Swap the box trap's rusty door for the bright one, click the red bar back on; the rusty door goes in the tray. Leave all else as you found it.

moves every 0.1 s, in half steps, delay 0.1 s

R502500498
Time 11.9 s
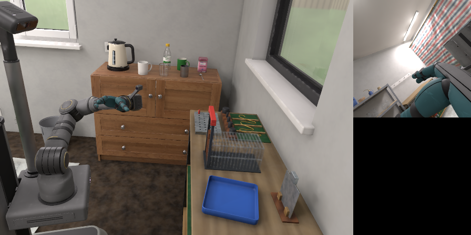C525 R450592458528488405407472476081t513490603i518589604m503590605e388630525

R502496498
R502486498e500486500
R500472498e500472500
R500458498e500456500
R500444498e500448500
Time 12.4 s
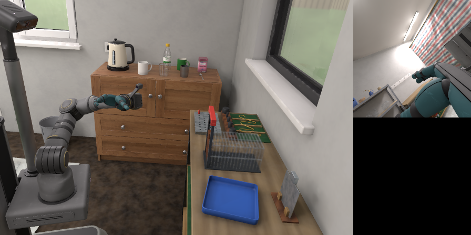C525 R450590458528488405407472477081t513490603i518589604m503590605e388629525

R502436498e502442498
R502438498e502444498
R502444498e502448498
R502450498e500452500
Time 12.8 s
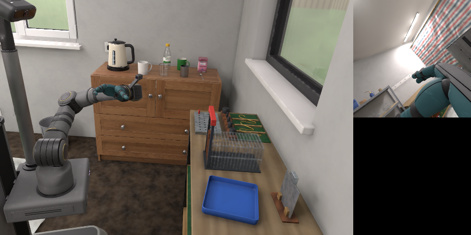C525 R450580458528488405407472477081t513490603i518589604m503590605e388619525

R502450498e500452500
R502452498e500452500
R500454498e500452500
R500454498e500452500
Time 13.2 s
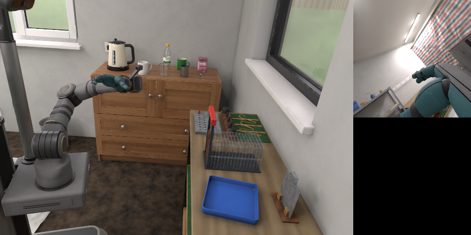C525 R450571458528488405407472477081t513490603i518589604m503590605e388611525

R502452498e500452500
R502452498e500452500
R502452498e500452500
R502452498e500452500
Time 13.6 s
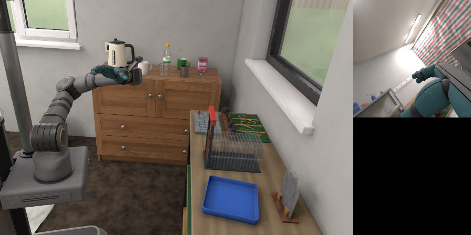C525 R450562458528488405407472477081t513490603i518589604m503590605e388601525

R502454498e500452500
R502458498e498454502
R500470498e498462502
hold
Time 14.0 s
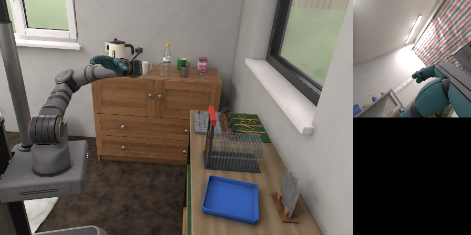C525 R450555458528488405407472477081t513490603i518589604m503590605e388593525

hold
R502498498
hold
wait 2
B503498498
